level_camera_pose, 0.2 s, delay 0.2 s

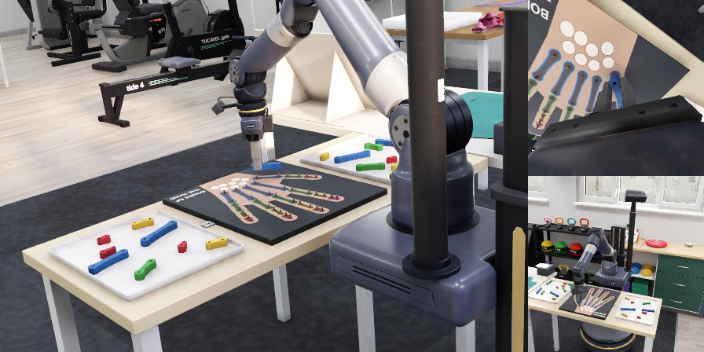R -66 525 1652, 0 100 -1, 6 1 100, 18. Base. Camera 1375, -3 32 95, 100 10 0
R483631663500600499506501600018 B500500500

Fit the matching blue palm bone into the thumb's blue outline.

R484632663500600500506500600000
